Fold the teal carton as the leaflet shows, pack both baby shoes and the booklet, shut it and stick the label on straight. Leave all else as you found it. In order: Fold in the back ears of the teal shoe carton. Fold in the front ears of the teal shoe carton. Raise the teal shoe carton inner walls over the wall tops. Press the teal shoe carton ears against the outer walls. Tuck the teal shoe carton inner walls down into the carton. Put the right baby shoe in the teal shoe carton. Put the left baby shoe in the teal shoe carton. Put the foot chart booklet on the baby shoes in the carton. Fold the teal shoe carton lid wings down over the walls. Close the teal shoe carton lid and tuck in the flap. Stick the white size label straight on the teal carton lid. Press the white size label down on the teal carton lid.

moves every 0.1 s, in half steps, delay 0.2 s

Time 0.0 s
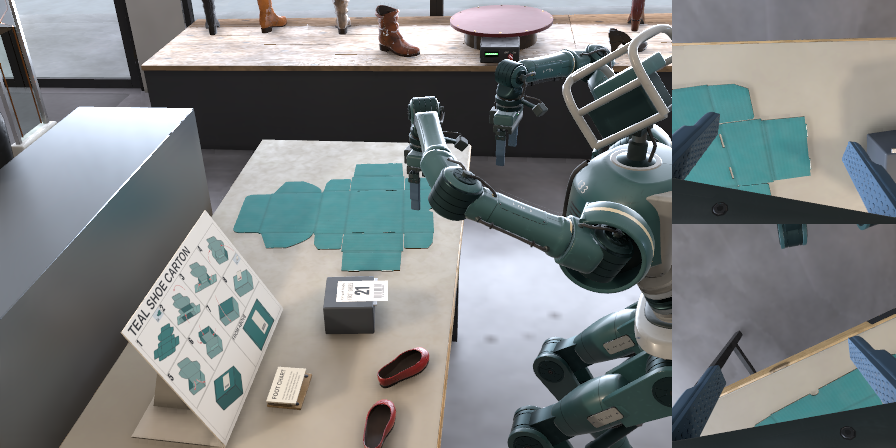C532 R599721680499600500456500410110e661678718 L540720631501600500455500411110e546679557

hold
R500496500 L500496500
R500486500e500486500 L500486500e500486500
R500472500e500470500 L500472500e500470500
R500460500e500460500 L500458500e500460500
R500450500e498456499 L500450500e502456501
R500450500e498456499 L500452500e502456501
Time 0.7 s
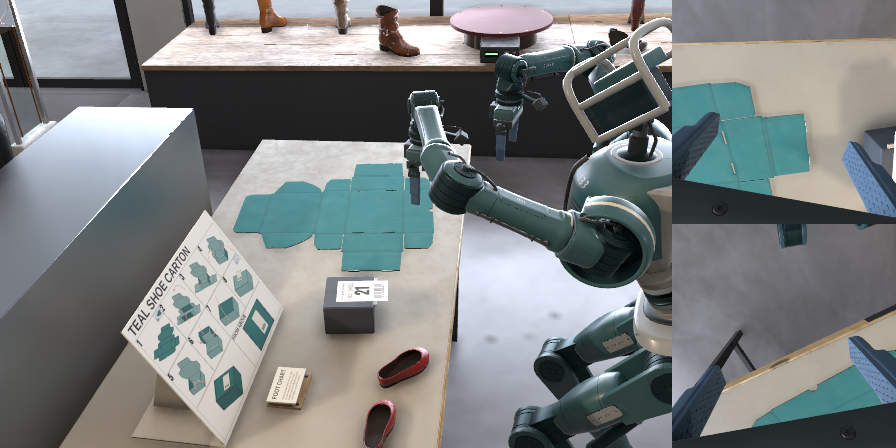C532 R599716680499600500456500410110e661675718 L540716631501600500455500411110e546675557

R500458500e500458500 L500458500e500458500
R500460500e500458500 L500458500e500458500
R500460500e500458500 L500460500e500458500
R500458500e500458500 L500458500e500458500
R500458500e500458500 L500458500e500458500
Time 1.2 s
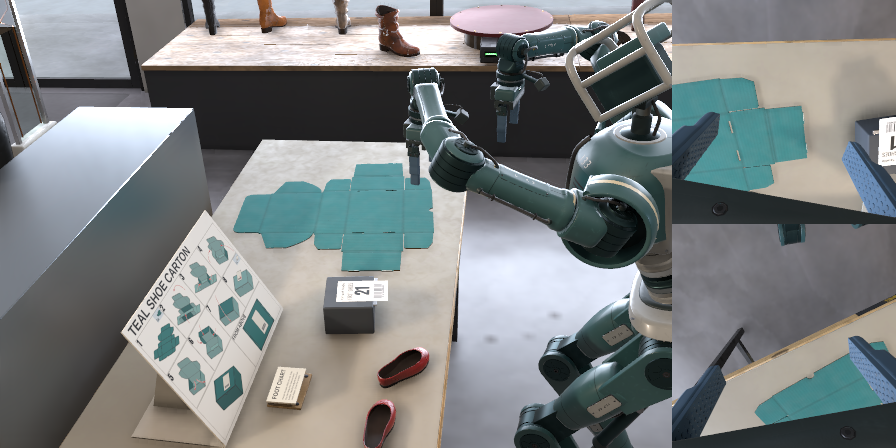C532 R599705680499600500456500410110e661663718 L540704631501600500455500411110e547663557

R500458500e500458500 L500458500e500458500
R500458500e500458500 L500460500e500460500
R500462500e500460500 L500462500e498460499
R500472500e501462503 L500472500e497464498
R500486500 L500486500e498478496
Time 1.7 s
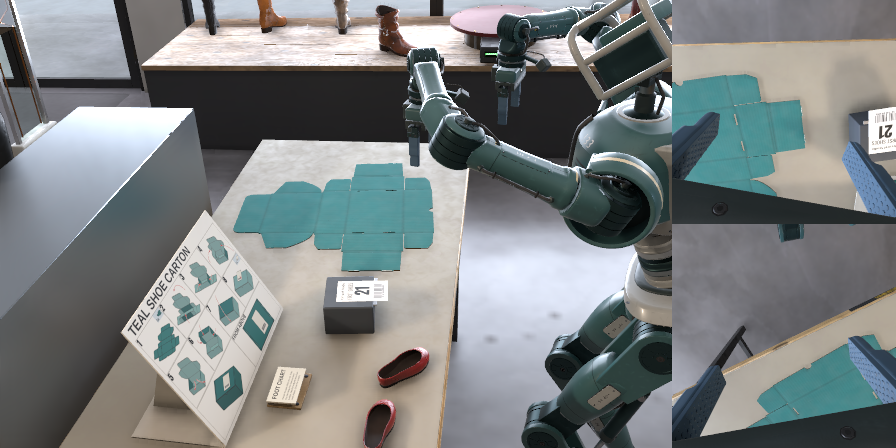C532 R599692680499600500456500410110e661651718 L540691631501600500455500411110e547652557

hold
hold
hold
hold
hold
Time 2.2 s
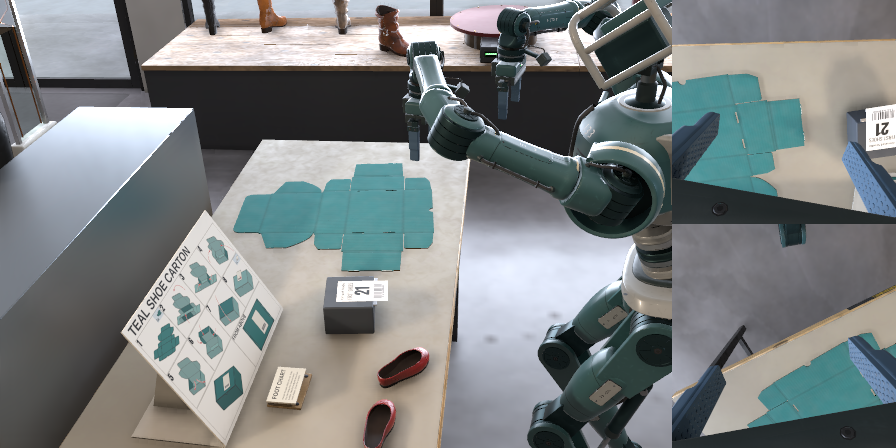C532 R599689680499600500456500410110e661646718 L540689631501600500455500411110e546647557

hold
L505500503502498497500
L512502511507494493500
L518506517511490488500
L526506522513486485500e497504493
L534504528518482481500e498502489
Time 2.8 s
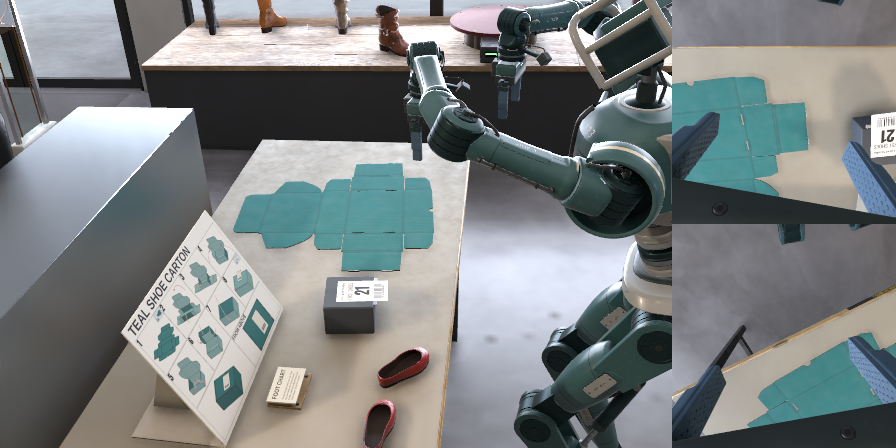C532 R599689680499600500456500410110e661646718 L542689632503600503457504410110e546647557

L541498533521476473500e496506488
L546494539524472465500e493512488
L550488544525466459500e491514484
L555480547524462454500e492514483
L557468548523456445500e492516483
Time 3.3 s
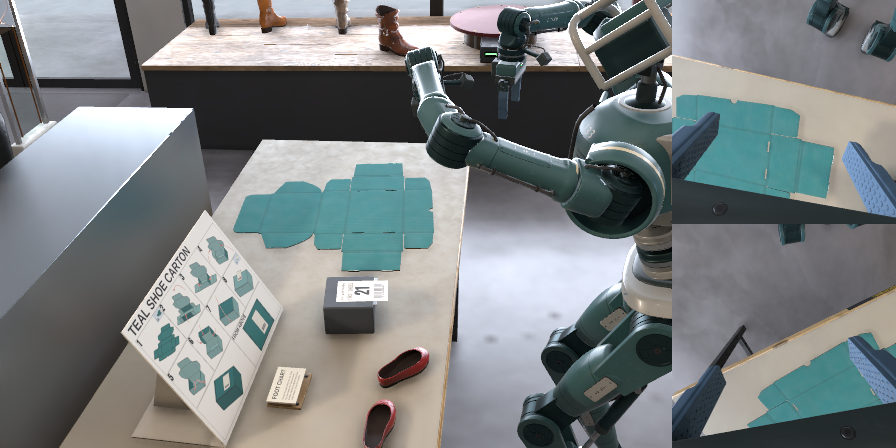C532 R599689680499600500456500410110e661646718 L553689642526593525484530406110e545649554

L551456549521452437500e492520480
L544442549518448428500e491520477
L533430547514446420500e492520476
L518422544512444411500e492522476
L502418540508442404500e492526473
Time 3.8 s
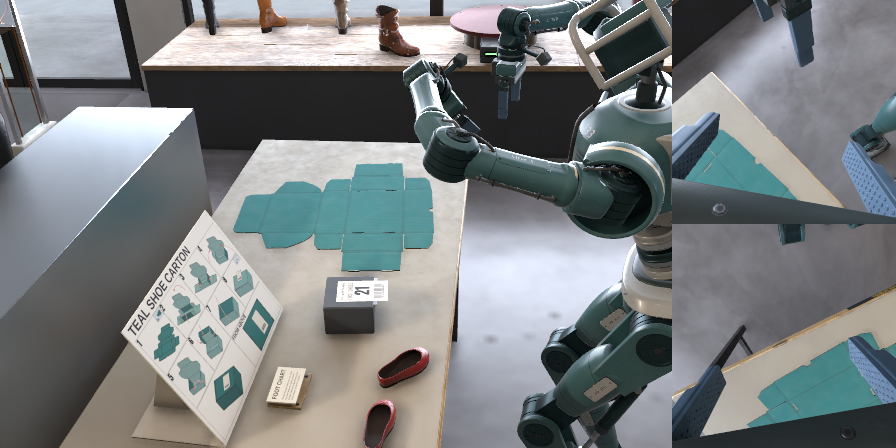C532 R599689680499600500456500410110e661646718 L567677655553561559547537419110e543654549

L480416533502444395500e493526471
L456422526498446390500e494526469
L434436518495446383500e495526468
L416454510493446379500
L401476500492448376500
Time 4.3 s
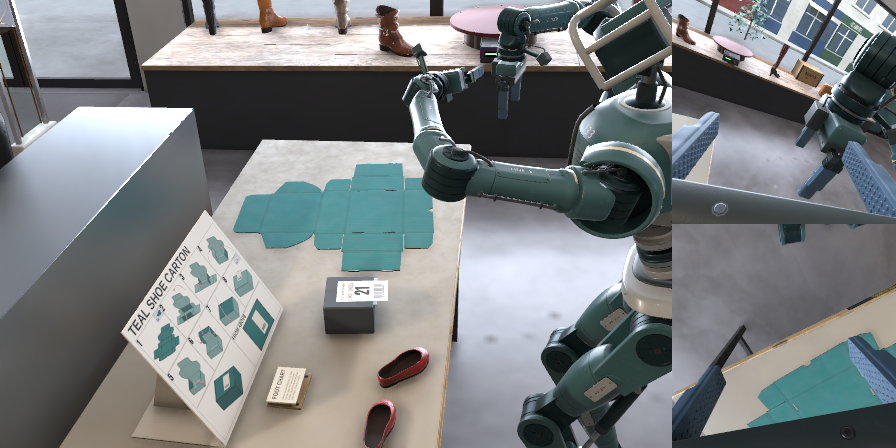C532 R599689680499600500456500410110e661646718 L561655664546508589584465460110e541660542

L393500490492450373500
L389528478490450372500
L394556467491450375500
L406580457490450377500e502524472
L421600446490448380500e504518469
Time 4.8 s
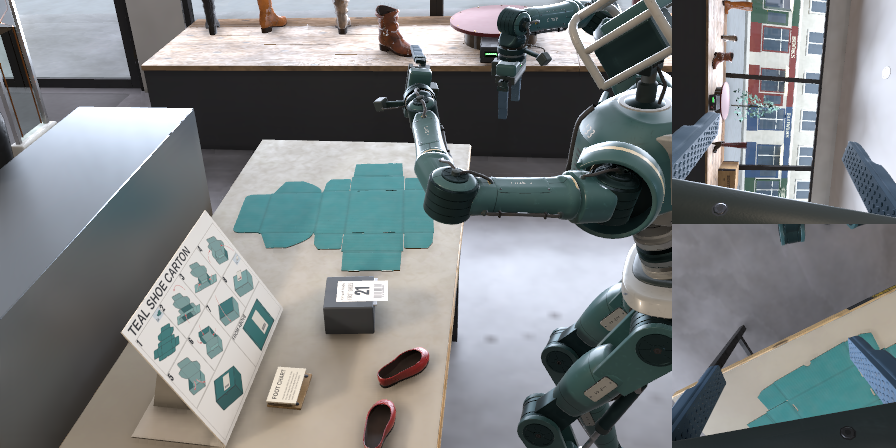C532 R599689680499600500456500410110e661646718 L533655662493493599502400493110e541666533

L439616437488446386500
L462626428487446392500
L485628422482446398500
L504624416479446406500
L522616411478446415500
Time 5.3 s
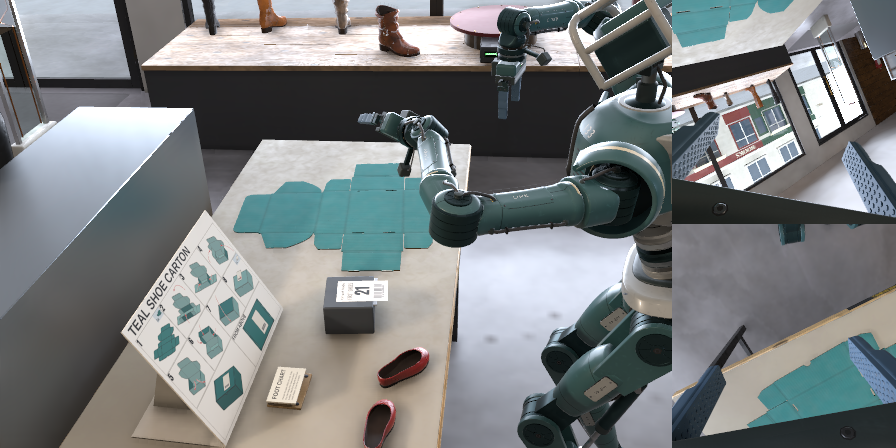C532 R599689680499600500456500410110e661646718 L516685645458535584415451479110e542673525

L538606409477448424500
L549592410474452432500
L554578413471456439500
L556564417470460448500
L555552423472464456500
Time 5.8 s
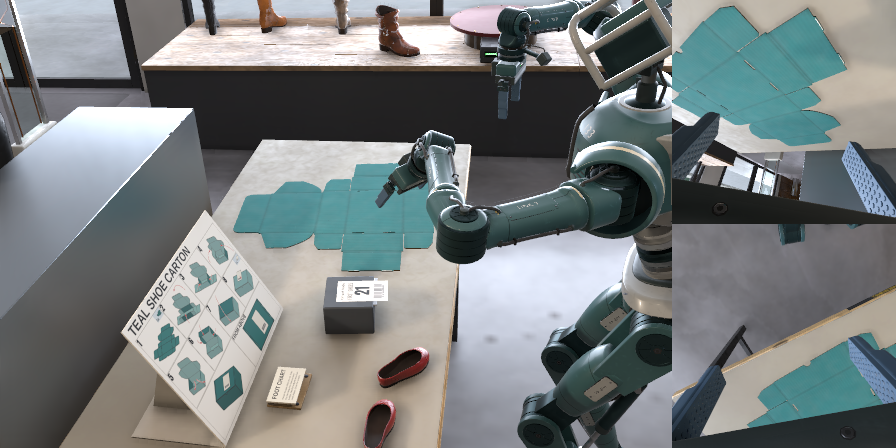C532 R599689680499600500456500410110e661646718 L525715621470580551420508440110e544677518

L552538431474470463500
L546528439477474470500
L539520449478478475500
L533514459482484480500
L525510471487490487500
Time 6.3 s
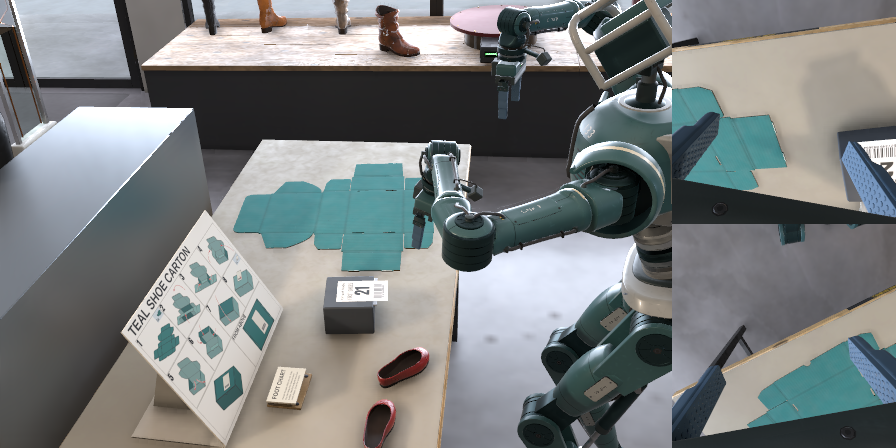C532 R599689680499600500456500410110e661646718 L540727601491597523448516416110e545678514

L515506481491494492500
L506502492
hold
hold
hold
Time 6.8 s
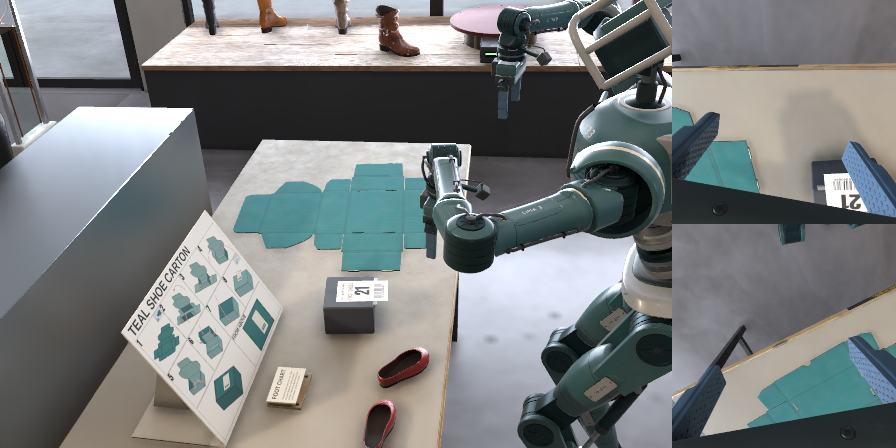C532 R599689680499600500456500410110e661646718 L544729595499599514455512411110e546678513

R500502493496502499500
R498504482490508500500
R496506471483512500500
R497508459477518499500e499504502
R496506446471524497500e500500500
R495502433465530495500e499504502
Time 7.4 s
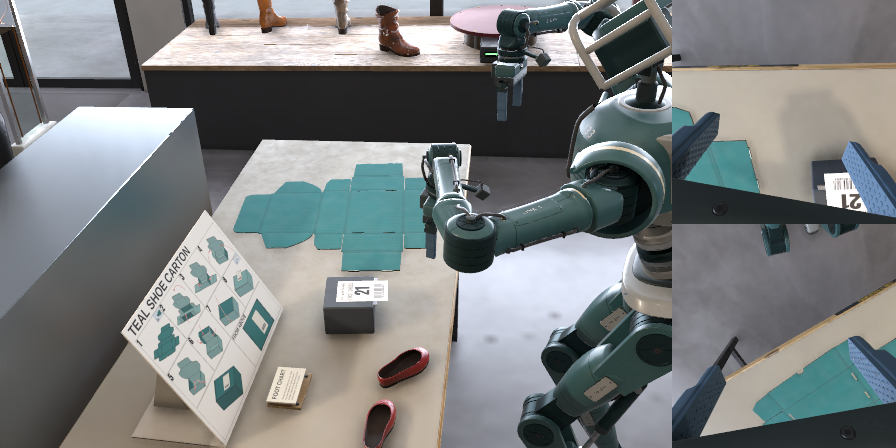C532 R598690675499600491450491414110e661647719 L544728596499599514455512411110e546678513

R493498425457536492500e498508503
R490492418449542487500e499510504
R486480413444550479500e498510503
R480468412440558471500e497514505
R474456414435562463500e498514506
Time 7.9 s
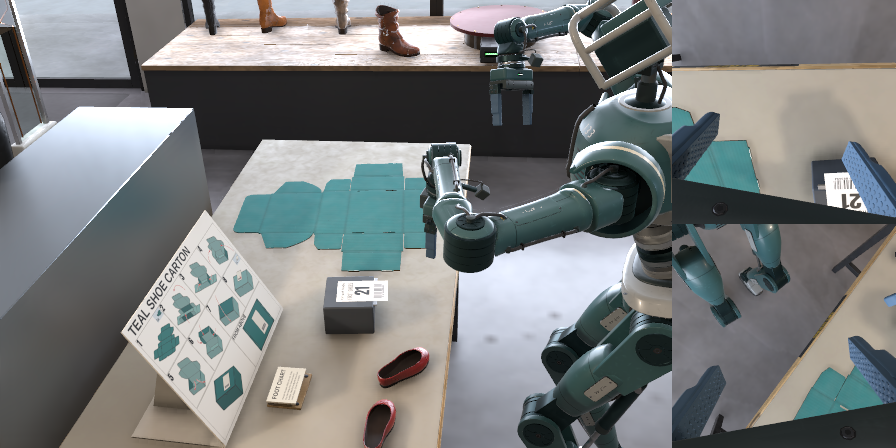C532 R596689655497588453423468445110e661648719 L544729596499599514455512411110e546678513

R465446423429568454500e497516505
R453438437426572445500e498518506
R438434456424574434500e498514506
R426436477421574424500e498516506
R415446500417576417500e498520506
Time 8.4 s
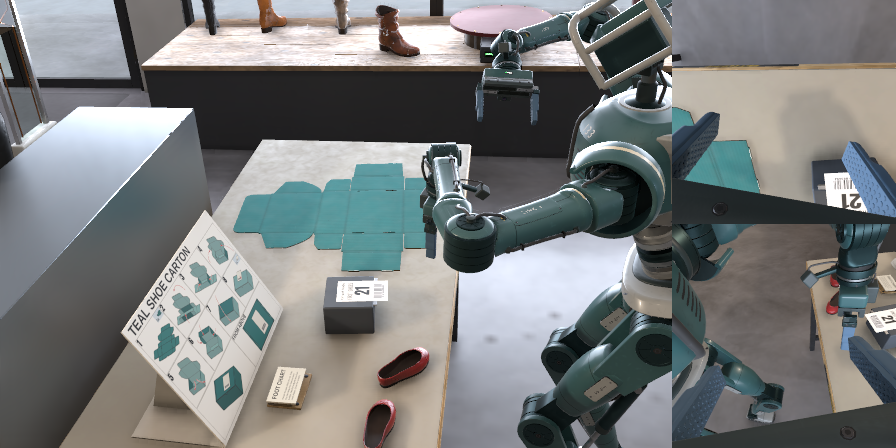C532 R586675634482547413402496518110e659651720 L544728596499599514455512411110e546678513

R407464526415576408500e501518506
R404486548411576403500e499516504
R404512566411576400500
R413540581412574399500
R428566589414574403500
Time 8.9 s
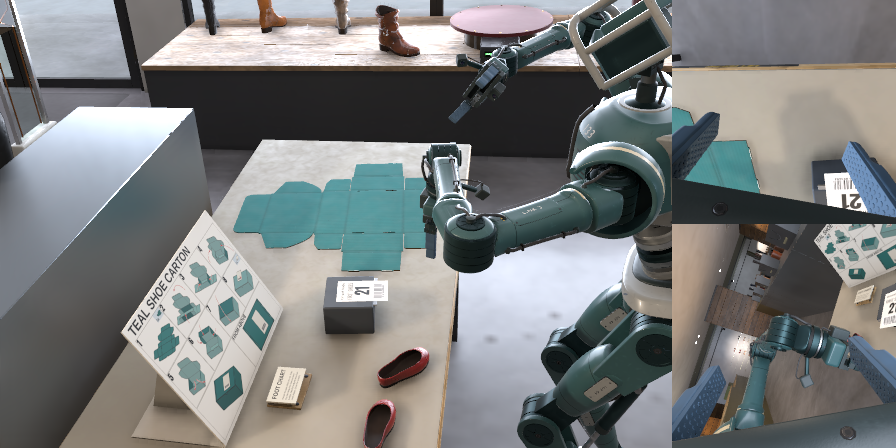C532 R565665638444509417456581538110e659655721 L544728596499599514455512411110e546678513

R445582588417574405500
R464594585421574410500
R484600576428574414500e490506500
R507604568434574419500e489498498
R527604557441572423500
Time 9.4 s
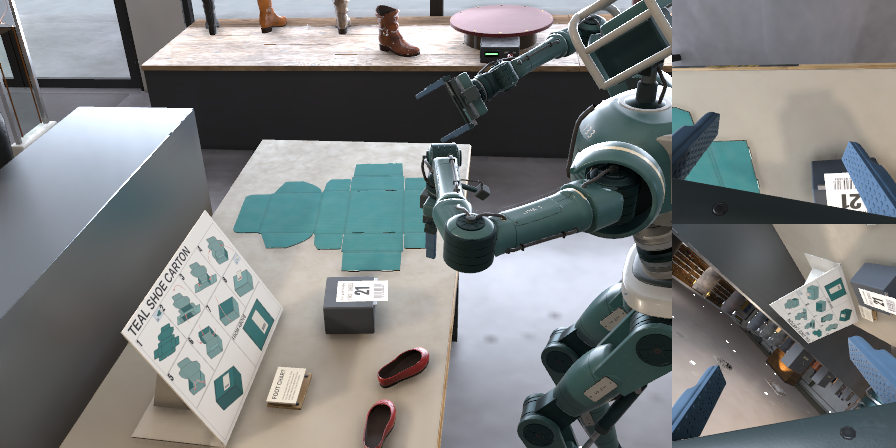C532 R546686662412530463547573450110e657659722 L544729596499599514455512411110e546678513

R543602544447570428500
R557592534455566431500
R566580523463562436500
R573570513471558439500
R575558507476552443500
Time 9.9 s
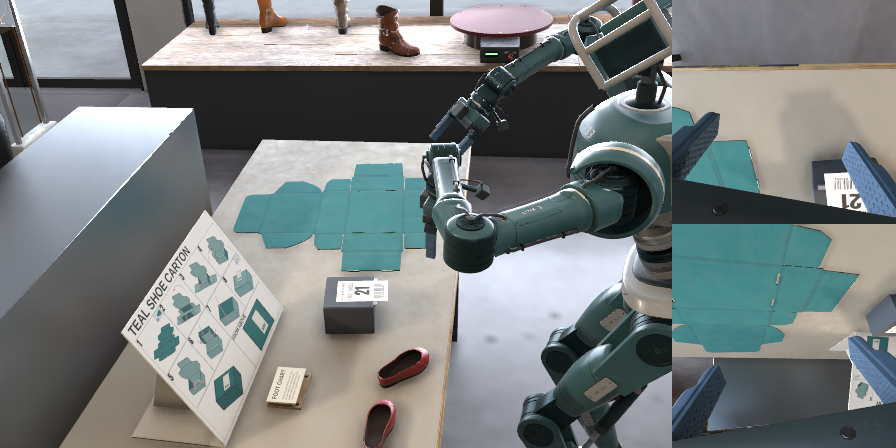C532 R555710675431571487526507404110e654660722 L544728596499599514455512411110e546678513

R573544503482546449500
R567532502488540458500
R559524499491534463500
R550518498493526468500e493506500
R540512498495520475500e496510502
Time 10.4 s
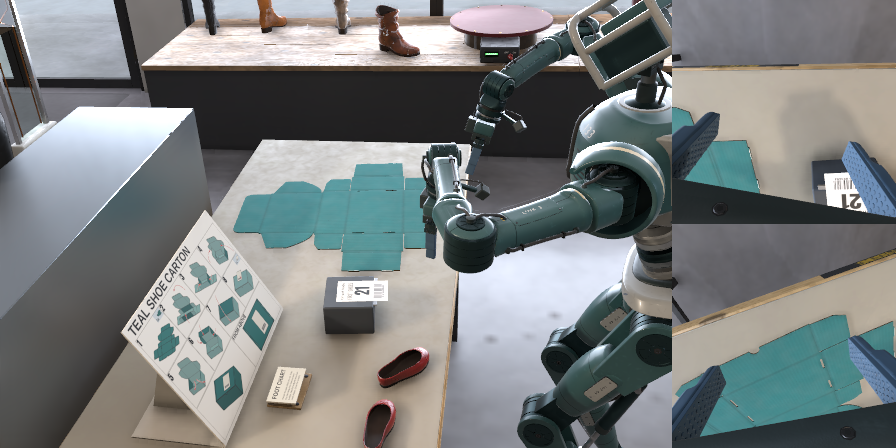C532 R575725677469595493475484404110e652660722 L544728596499599514455512411110e546678513

R528506498497514483500 L500500500
R516502498500508490500
R506502499
hold
R500500500
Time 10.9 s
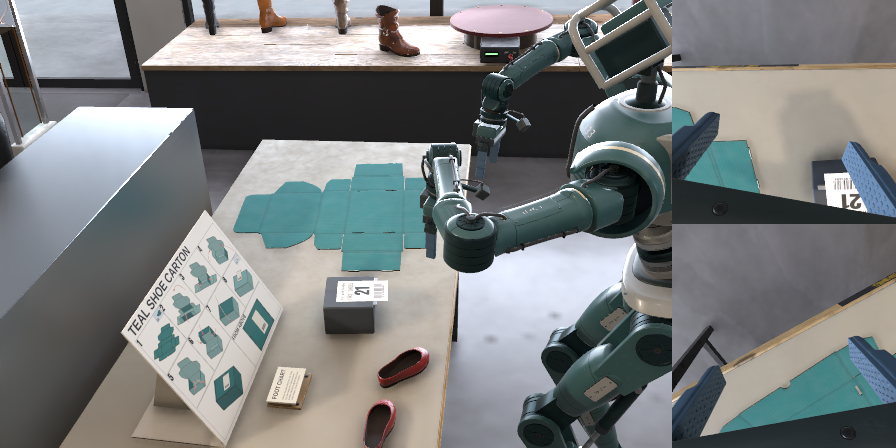C532 R584728676488599492455488411110e651661722 L544728596499599514455512411110e546678513

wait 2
B501498501
B502495503
B504492505
B505488507
B507485509
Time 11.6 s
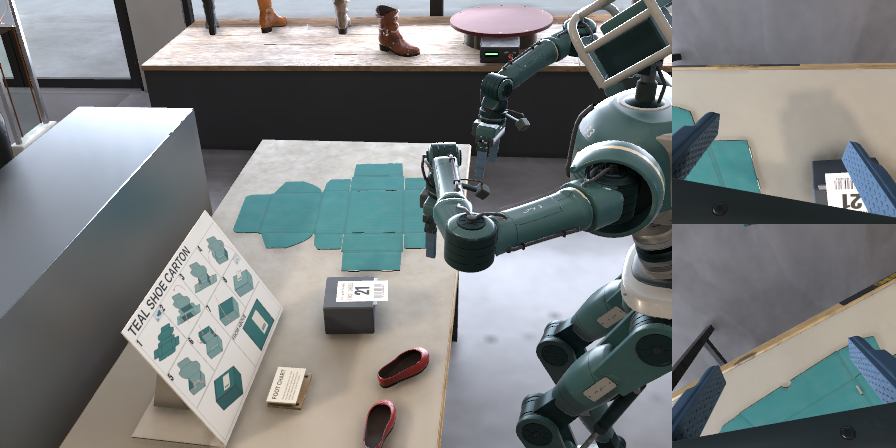C532 R584728677488599492456488411110e651661723 L544728596499599514456512411110e546678513

B508482511
B510479512
B511475514
B512473516
B513471518
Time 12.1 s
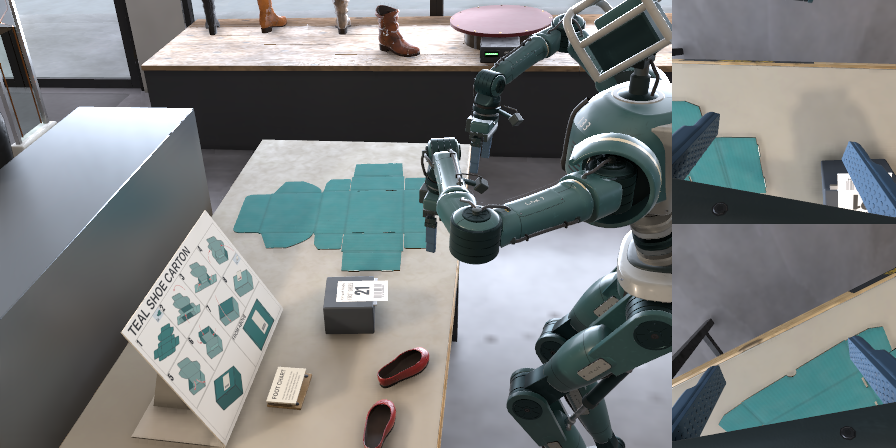C532 R581728684488599492459488409110e646661732 L544728602499599514459512410110e549678519

B515469519
B516467519
B516465520
B516464521
B517463522
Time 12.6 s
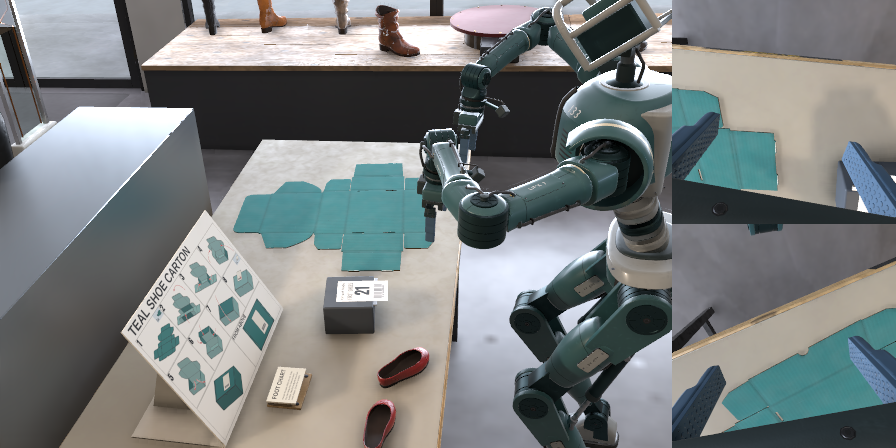C532 R575728699489599491466488407110e636661750 L544728614498599514466512407110e555678530

B517462523
B518462523
B518463522
B517463522
B516464522
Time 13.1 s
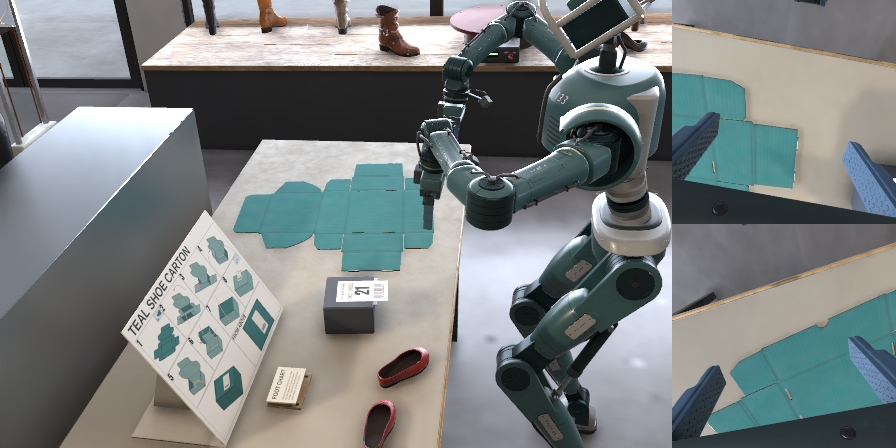C532 R567728713490599490474488404110e623661770 L543728626496599514473512404110e561678545

B516465521
B516466520
B515467519
B514470518
B513472516
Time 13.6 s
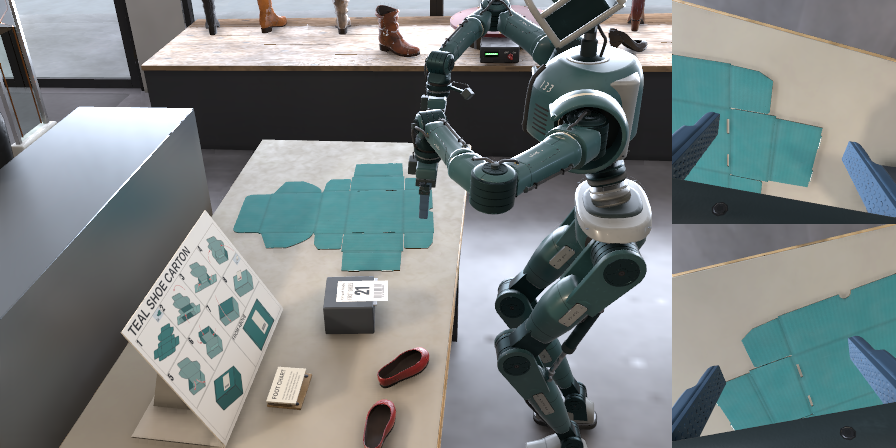C532 R556728728491599489482488402110e609661789 L540728640495599513482512402110e565678559

B512475515
B510477514
B509480512
B507483509
B506487507
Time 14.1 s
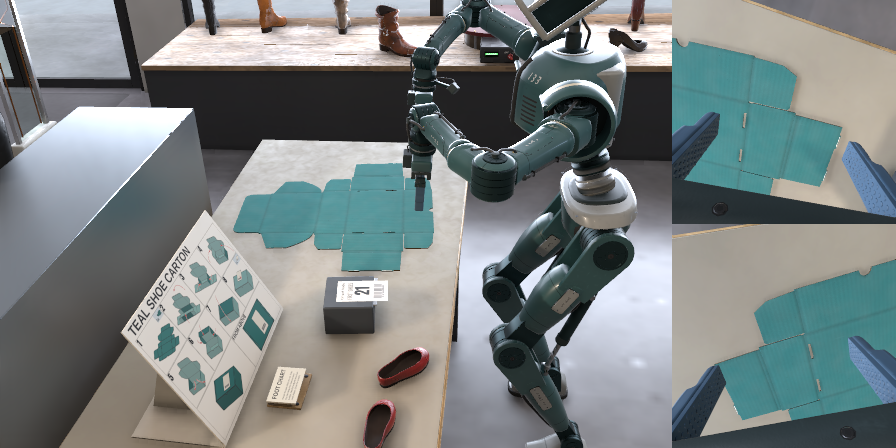C532 R549728738491599489488488402110e597661803 L538728648495599513487512402110e567678571

B504491506
B503494504
hold
hold
hold
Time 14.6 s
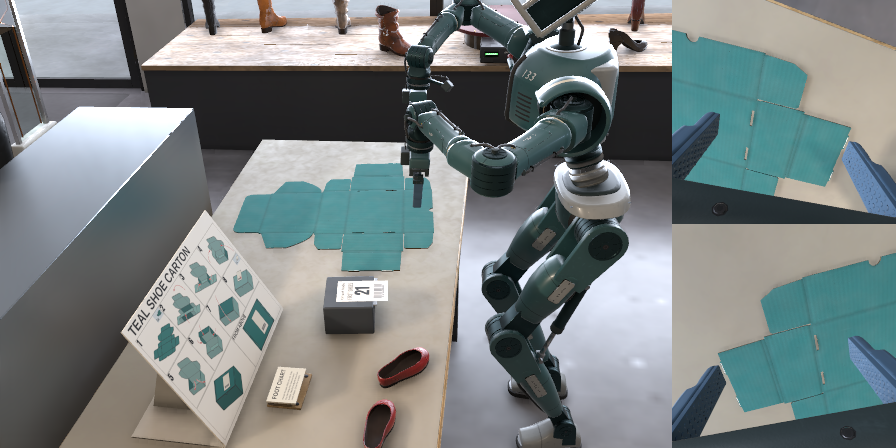C532 R545728742492599489490488401110e591661808 L537728652494599513490512401110e568678576

R494538498500500500460 L497536501500500500460
R489576498500500500460 L494574505500500500460
R488590497500500500460 L491588506500500500460
R488588497500500500460e473532486 L494586505500498500460
R492588497500498500463e472532484 L495584504500498500460
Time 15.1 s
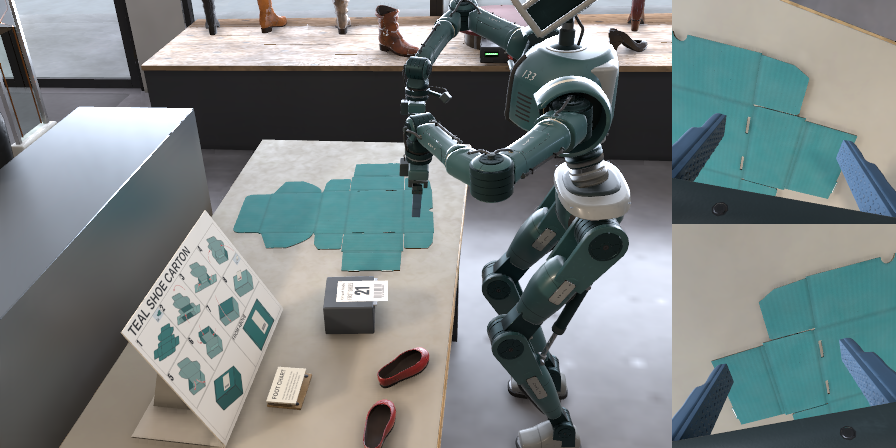C532 R544739742492599489490488401091e589664808 L536739653494599513490512401095e567682576

R496582499e479536488 L499578502
R497550501e488520492 L500548500
R500516500e497506498
L500500500
hold
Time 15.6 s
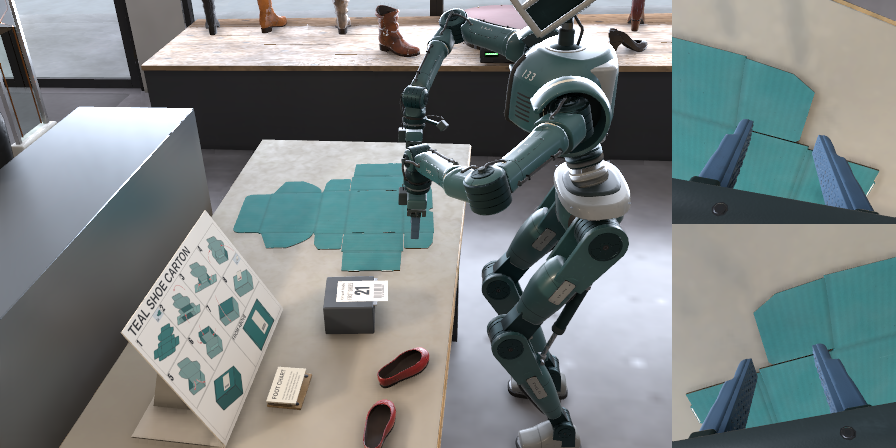C532 R542758741492599489491488401050e582672804 L535757654495599512491512401051e566690578

hold
hold
R500524500 L499522502
R498548499 L501546503
R498548499 L502546501
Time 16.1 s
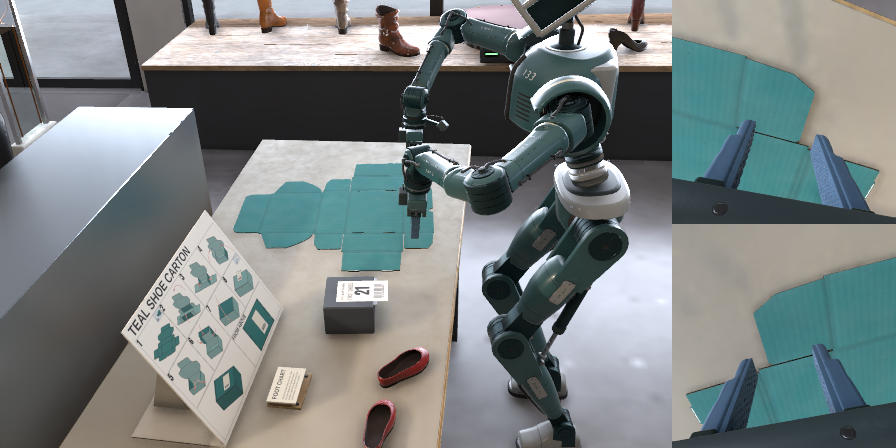C532 R542758741492599489491488401050e583672804 L535758654494599513491512401051e566690578

R499532497 L501532503
R500516493 L502516508
R500504486 L501504513
R501504481 L500500514
R501500481 L501498513
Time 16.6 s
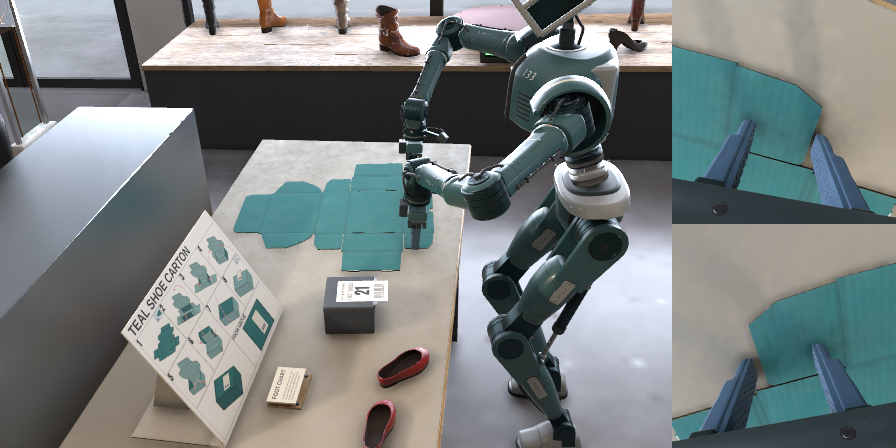C532 R542767741492599490491489401051e580677802 L535766655494599512491512401051e566695580

R500494486 L500490507
R499486494 L501484503
R498480499 L502482501e498484496
R499480497e502484501 L501480503
R501480496 L499478504
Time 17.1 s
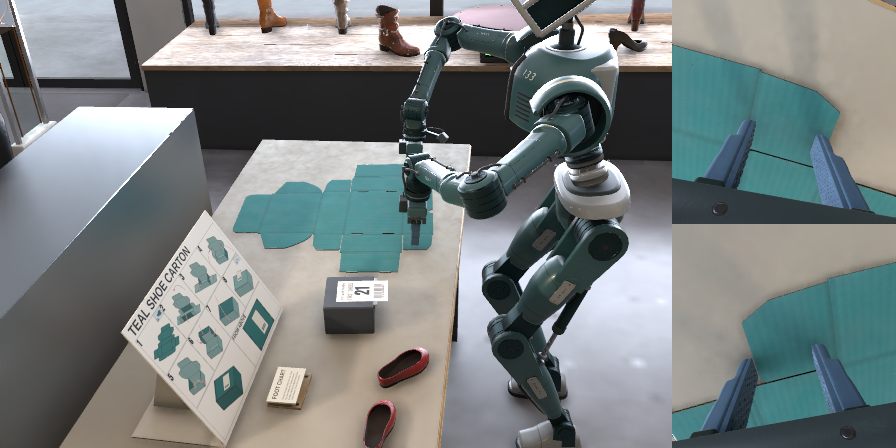C532 R542765738492599489491488401050e578677801 L535764658494599513491512401051e564694582

R500478493 L500478507
R498478492 L500478510
R499480494 L500482507
R502494508 L500496490
R502512526 L498512474
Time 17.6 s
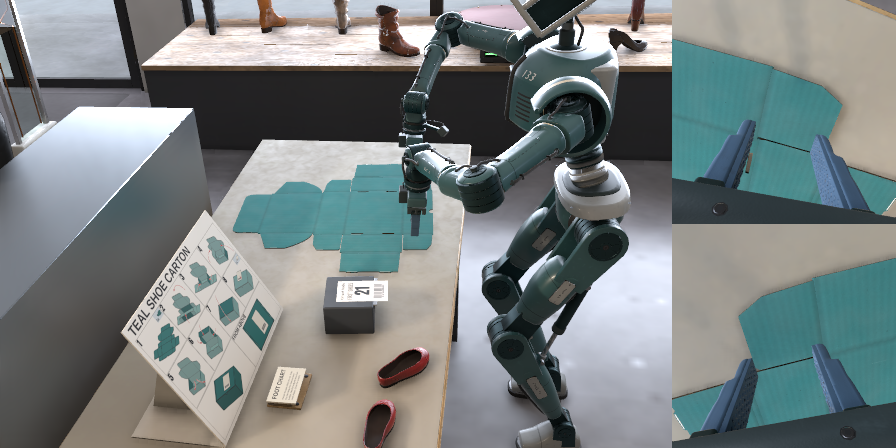C532 R541759736492599489491488401050e579674801 L535758659494599512491512401051e563691582

R501530527 L498528474
R501538520 L499536480
R502532508 L500532490
R500520500 L498522499
R500508490 L502510511
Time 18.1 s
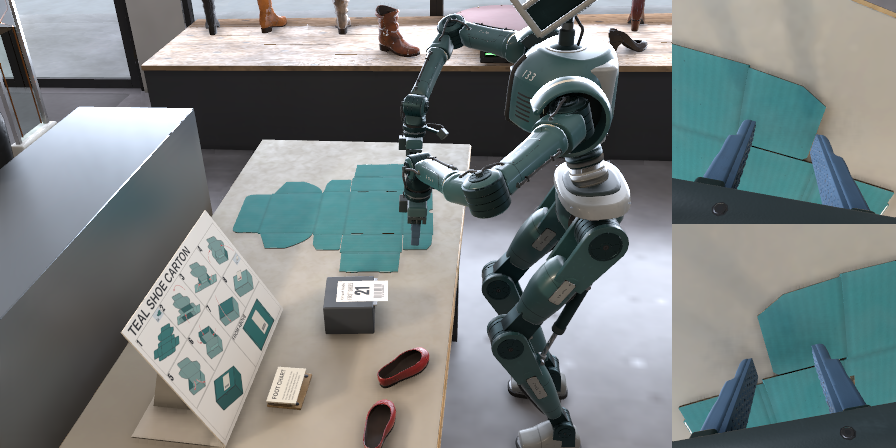C532 R542764741492599489491488401050e581676803 L535763655494599513491512401051e566693580

R499500480 L503500521
R498488482497500501500e493492493 L500488517502500501500
R500478490e502488501 L499476509504500501500
R500466490493500500500e510486510 L500466510507500500500
R497458486490500500500e512484511 L503460514510500500500
